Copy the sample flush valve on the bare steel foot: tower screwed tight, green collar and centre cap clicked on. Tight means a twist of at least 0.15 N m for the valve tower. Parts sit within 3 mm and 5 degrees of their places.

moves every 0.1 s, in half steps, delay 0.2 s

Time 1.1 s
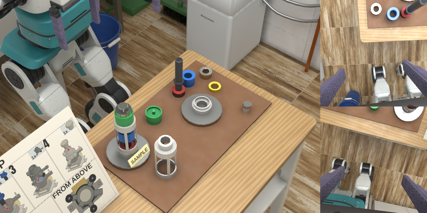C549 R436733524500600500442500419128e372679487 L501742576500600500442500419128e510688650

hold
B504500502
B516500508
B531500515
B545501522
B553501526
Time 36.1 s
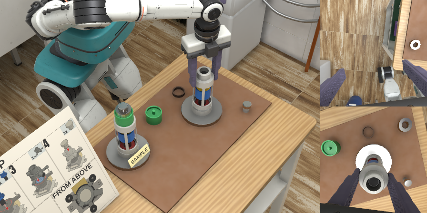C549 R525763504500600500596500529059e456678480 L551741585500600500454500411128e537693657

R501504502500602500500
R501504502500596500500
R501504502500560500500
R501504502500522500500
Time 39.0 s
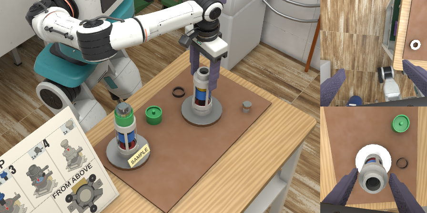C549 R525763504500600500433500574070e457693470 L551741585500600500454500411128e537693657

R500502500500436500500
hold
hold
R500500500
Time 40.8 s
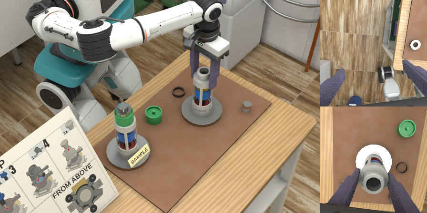C549 R525763504500600500437500578059e457693471 L551741585500600500454500411128e537693657

R498502501501610502500
R498502501500610500500
R499502503500610500500e496478512
R499502503502610499500
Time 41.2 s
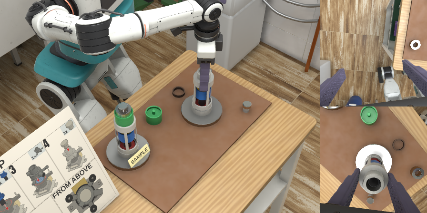C549 R525763504500600500516500599059e457689472 L551741585500600500454500411128e537693657

R499502503502610499500
R499502503502610499500e499476516
R501502502502610499500
R501502502502610499500
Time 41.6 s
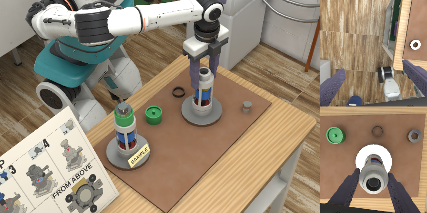C549 R525763504500600500584500555059e456684475 L551741585500600500454500411128e537693657

R501502502502610499500
R501502502500610500500
R501502502500602500500e500474524
R501502502500564500500
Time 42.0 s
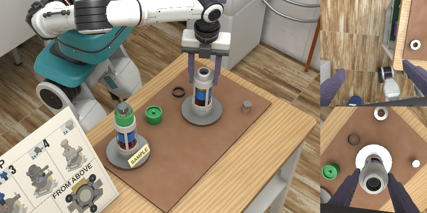C549 R525763504500600500597500475059e456679479 L551741585500600500454500411128e537693657

R501502502500522500500
hold
hold
R501502502500500500511
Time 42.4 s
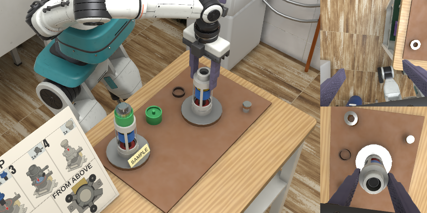C549 R525763504500600500573500432059e456676482 L551741585500600500454500411128e537693657

hold
hold
hold
R500498500499474498500
R500498500499434498500
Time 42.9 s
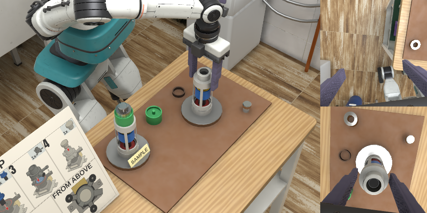C549 R525764504500600500573501431070e456676482 L551741585500600500454500411128e537693657

R500500500500406500500
R500500500500398500500
R499498498500398500500
R499500498500396500500
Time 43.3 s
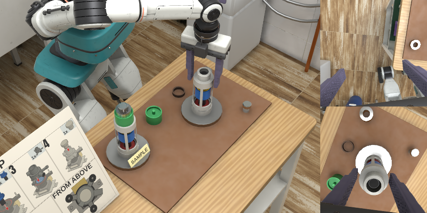C549 R525764505500600500595500468070e456678479 L551741585500600500454500411128e537693657

R502500499500396500500
R500500500500398500500e502518489
R500500500500398500500
R500500500500396500500
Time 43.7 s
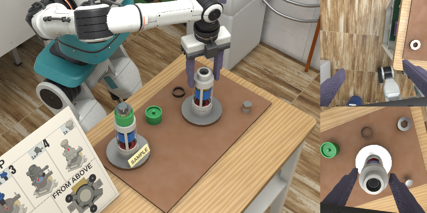C549 R525763504500600500590500544070e456684475 L551741585500600500454500411128e537693657

R500500500500396500500
R500502500500398500500
R500500500500398500500e502516492
R500500500500396500500
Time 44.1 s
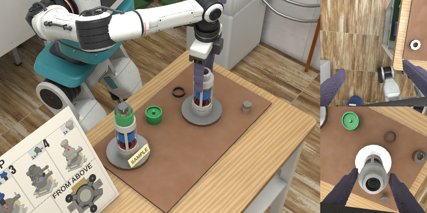C549 R525763504500600500533500594070e457688473 L551741585500600500454500411128e537693657

R500500500500396500500
R500502500500396500500e500514493
R500500500500398500500
R499500498500398500500
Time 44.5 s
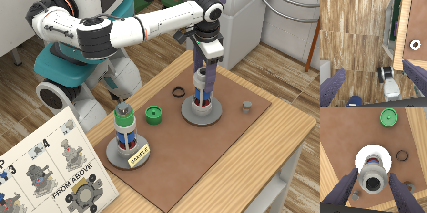C549 R525763504500600500457500590070e458692471 L551741585500600500454500411128e537693657

R502500499500420500500
R500500500500462500500
R500500500500490500500
R500500500
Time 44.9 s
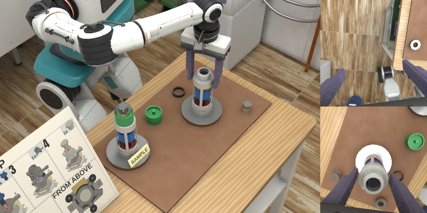C549 R525763504500600500408500540070e458696470 L551741585500600500454500411128e537693657

hold
R500500500500502500460
R500500500500500500460
R500500500500500500460
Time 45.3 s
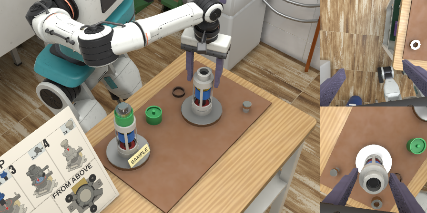C549 R525763504500600500407500536070e458696470 L551741585500600500454500411128e537693657

hold
R500500500500500500460
R500500500500500500490
R500500500500526500490
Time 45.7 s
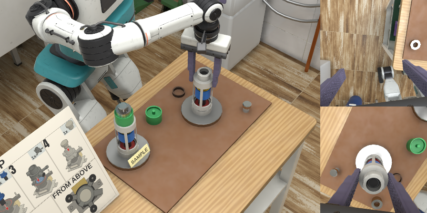C549 R525763504500600500407500536059e458696470 L551741585500600500454500411128e537693657

R500502500500568500490e499486506
R501502502500598500500
R500502500500608500500
R500502500500610500500
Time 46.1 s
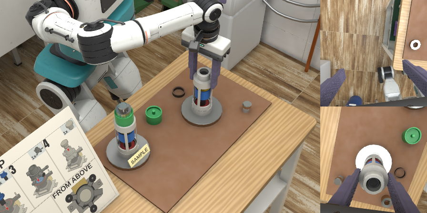C549 R525763504500600500424500565059e458694470 L551741585500600500454500411128e537693657

R501502502500610500500e497480509
R501502502500610500500
R501504502500610500500
R501502502500608500500e497480509
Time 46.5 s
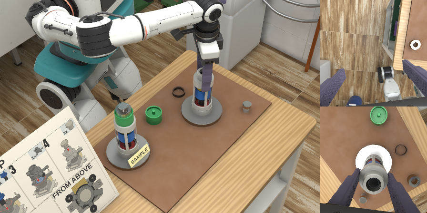C549 R525764504500600500496500600059e457691472 L551741585500600500454500411128e537693657

R501502502502608499500
R501502502500610500500
R501502502500610500500e497478514
R501502502500610500500
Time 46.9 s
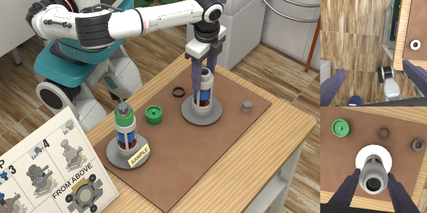C549 R525764504500600500571500570059e457686474 L551741585500600500454500411128e537693657

R501502502500610500500
R501502502500608500500e496474519
R500502500500608500500
R500502500500598500500
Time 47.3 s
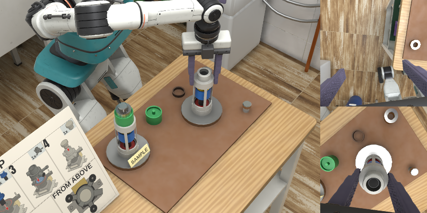C549 R525764504500600500600500495059e456682477 L551741585500600500454500411128e537693657

R500502500500576500500
R500502500500550500500
hold
R500502500500510500500
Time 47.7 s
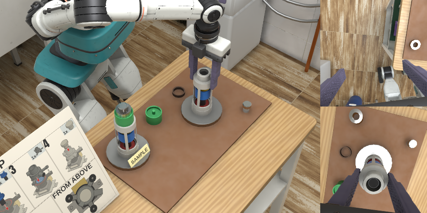C549 R525764504500600500578500437059e456677481 L551741585500600500454500411128e537693657

hold
R499502498
hold
R499502498500504500514
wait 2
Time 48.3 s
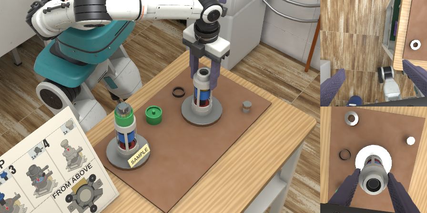C549 R525764504500600500575500433059e456677481 L551741585500600500454500411128e537693657

hold
hold
hold
R500488500500496500500
R500468500500488500500
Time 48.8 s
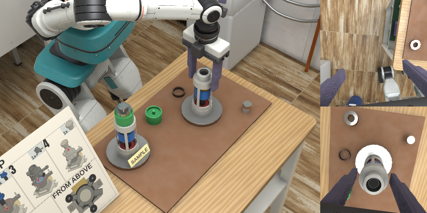C549 R525764504500600500574500432073e456677481 L551741585500600500454500411128e537693657

R496450491500478500500
R487440475500470500500
R475456457500468500500
R461486447500466500500
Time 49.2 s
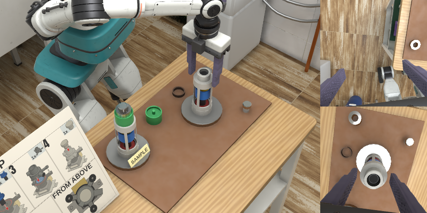C549 R524758504500600500579500439073e454675481 L551741585500600500454500411128e537693657

R449518448500466500500
R446540457500466500500e453534445
R445552470498466501500e458540449
R444558483498466501500e460532460
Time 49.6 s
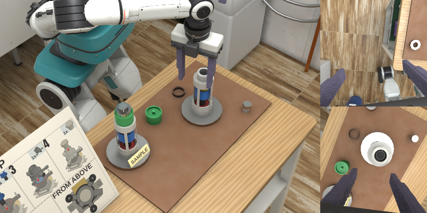C549 R516754493501600501592500461073e444676473 L551741585500600500454500411128e537693657

R443560495500470500500e460528467
R440564505501480502500e463542464
R438568516499490503500e468542468
R437568529e474534477
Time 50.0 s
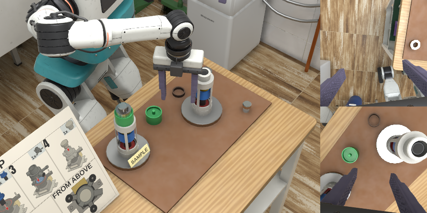C549 R504766489501600500599499485073e435684463 L551741585500600500454500411128e537693657

R443560534500500500500e481536479
R455546533e486530483
R473528524
R488512511
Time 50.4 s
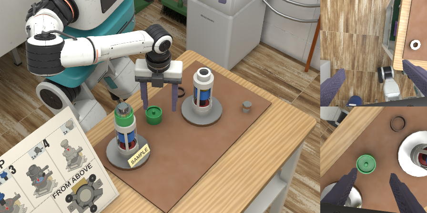C549 R491781494500600500599500490073e429693457 L551741585500600500454500411128e537693657

hold
hold
R501524497
R501546497
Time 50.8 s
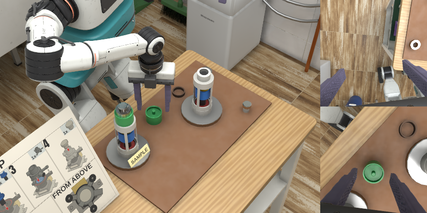C549 R487784497500600500599500490073e428695456 L551741585500600500454500411128e537693657

R499546498
R500532500e508522494
R500516500
hold
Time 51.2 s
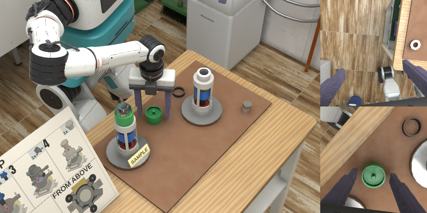C549 R487792497500600500599500490073e430698456 L551741585500600500454500411128e537693657

R500500500
hold
R500500500500500500460
R500500500500500500460
R500500500500500500460
hold
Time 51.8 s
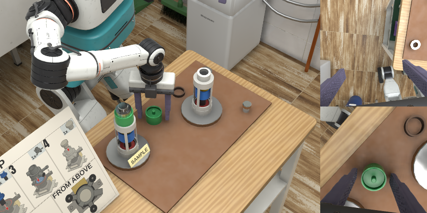C549 R487794497500600500599500490073e431700455 L551741585500600500454500411128e537693657

R500500500500500500460
R500500500500500500490
R500496500500500500490
R500472500500500500490
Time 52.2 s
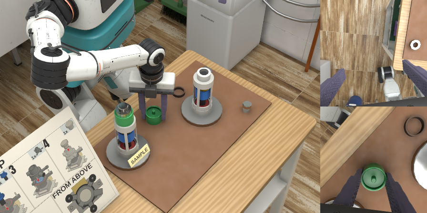C549 R487794497500600500599500490050e431700455 L551741585500600500454500411128e537693657

R503444501
R506420501
R511404502
R523400506
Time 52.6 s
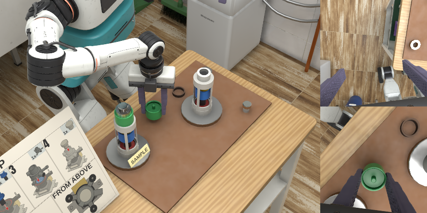C549 R488786497500600500599500490050e429698455 L551741585500600500454500411128e537693657

R536404507e519456524
R547408509e530454530
R558412511
R568422514
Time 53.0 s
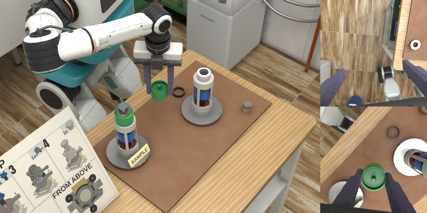C549 R494764498500600500599500490050e429690459 L551741585500600500454500411128e537693657

R576434515
R587454518
R595474517
R581498515
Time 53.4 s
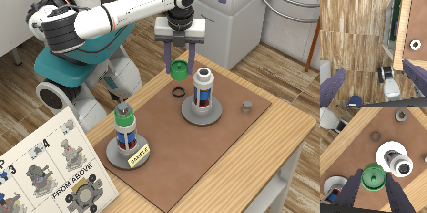C549 R507749501500600500599500490050e440682467 L551741585500600500454500411128e537693657

R558514511
R531514503
R510506500
hold
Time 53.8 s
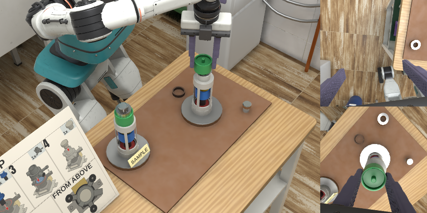C549 R524747504499600500599501490050e455682475 L551741585500600500454500411128e537693657

hold
R499502498
R498508497
R498512497
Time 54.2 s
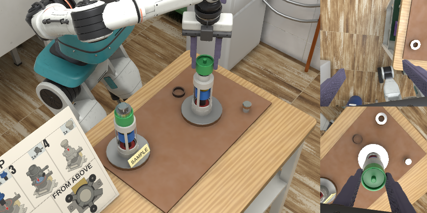C549 R525748504500600500599500490050e455682476 L551741585500600500454500411128e537693657

R500514500
R500514500
R500512500
R500506500
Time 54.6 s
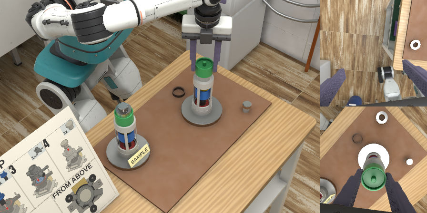C549 R525750504500600500599500490050e455683475 L551741585500600500454500411128e537693657

hold
hold
R500510500
R500520500
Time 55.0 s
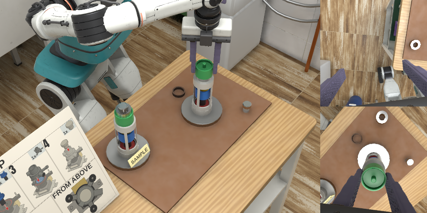C549 R525752504500600500599500490050e455684475 L551741585500600500454500411128e537693657

R500524500
R500522500
R500522500
R500530500
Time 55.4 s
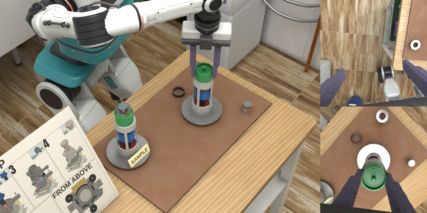C549 R525756504500600500599500490050e456685474 L551741585500600500454500411128e537693657

hold
hold
R499512498
R499498498
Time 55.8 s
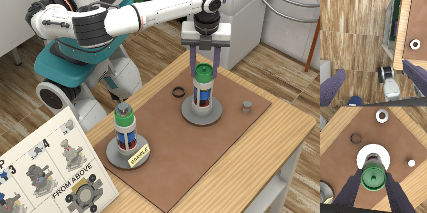C549 R525756504501600500599499490050e456686474 L550741585500600500454500411128e537693657

R500494500
hold
hold
hold
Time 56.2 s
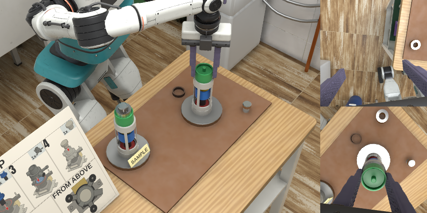C549 R525756504500600500599500490050e456686474 L551741585500600500454500411128e537693657

R500494500500500500514
hold
hold
hold
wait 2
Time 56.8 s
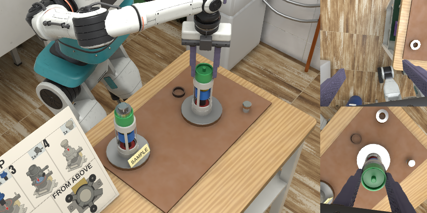C549 R525755504501600500599499490060e456685474 L551741585500600500454500411128e537693657

R500498500
R499476503
R501454512
R505458543e512472531
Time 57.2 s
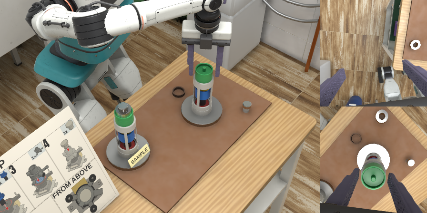C549 R525754504500600500599500490064e456685474 L551741585500600500454500411128e537693657

R509480574
R513518586
R512552581
R511576573
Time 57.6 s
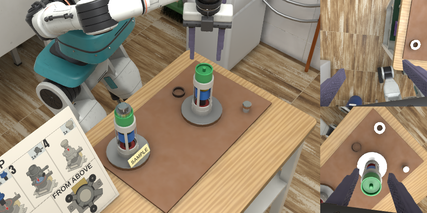C549 R526747515501600500599499490064e458680480 L551741585500600500454500411128e537693657

R509584566
R509586562
R509588555
R508592550
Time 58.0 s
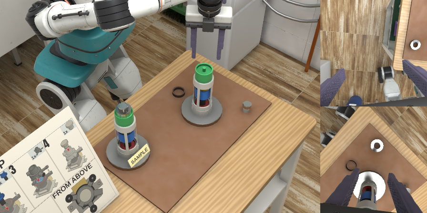C549 R528764531500600500599500490064e467684487 L551741585500600500454500411128e537693657

R507592546
R506576537
R504556527
R502530513
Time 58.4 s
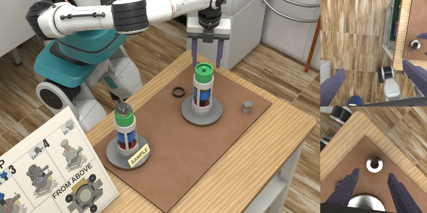C549 R530784542500600500599500490064e476692493 L551741585500600500454500411128e537693657

R501510504
hold
hold
R501518497
R501532497
